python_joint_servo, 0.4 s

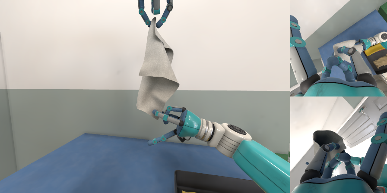R joints 32 1 -11 76 111 -60 -164, 509 30 241, 11 95 30, -99 7 14, 0, tips 0 -5 122, 98 0 106, 0 6 122, 17 0 79. L joints 140 41 -98 92 -80 72 -4, 496 32 497, 67 -1 -74, 9 -99 9, 1, tips 0 5 121, 98 0 107, 0 -9 123, 17 0 79. Torso joints 467. Base. Head 9 6. Camera 167 14 325, 98 15 -10, 15 -99 0
right.servo_j([0.566, 0.026, -0.186, 1.330, 1.938, -1.053, -2.862])
right.gripper.move(0.000)
right.move_thumb(0.000, -0.005, 0.122)
right.move_index(0.098, 0.000, 0.106)
right.move_middle(0.000, 0.006, 0.122)
right.move_ring(0.017, 0.000, 0.079)
left.servo_j([2.443, 0.710, -1.706, 1.598, -1.395, 1.263, -0.076])
left.gripper.move(0.001)
left.move_thumb(0.000, 0.005, 0.121)
left.move_index(0.098, 0.000, 0.107)
left.move_middle(0.000, -0.009, 0.123)
left.move_ring(0.017, 0.000, 0.079)
torso.move(0.467)
base.move(0.000, 0.000, 0.000)
head.move(0.150, 0.098)

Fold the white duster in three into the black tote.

right.servo_j([0.603, 0.188, -0.297, 1.523, 1.773, -0.948, -2.617])
right.move_thumb(0.000, -0.001, 0.120)
right.move_index(0.097, 0.000, 0.106)
right.move_middle(0.000, 0.001, 0.119)
left.servo_j([2.403, 0.835, -1.708, 1.636, -1.315, 1.227, -0.039])
left.gripper.move(0.000)
left.move_thumb(0.000, -0.001, 0.118)
left.move_middle(0.000, -0.002, 0.119)
